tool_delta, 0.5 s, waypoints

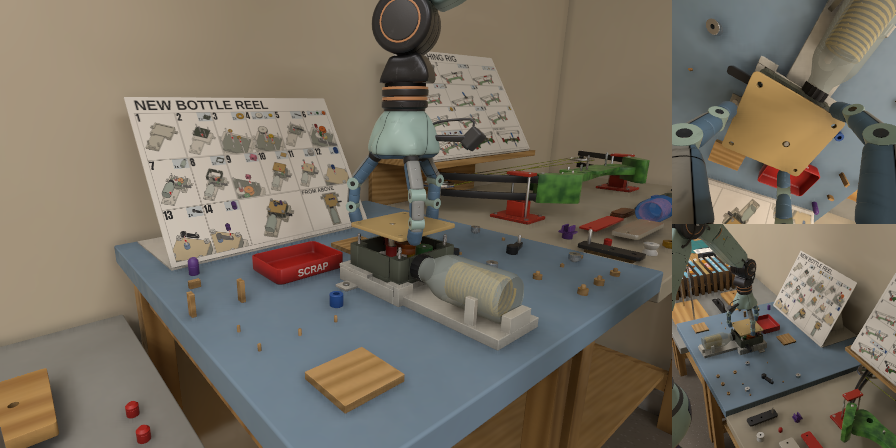R 88 152 576, 0 100 1, -80 0 -60, 113, tips 0 -66 147, 56 32 147, -56 32 146. Base. Camera 243, 0 26 97, 100 1 0

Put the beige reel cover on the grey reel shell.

R500500525500500500485t500505501i489496501m511497501 B500500500
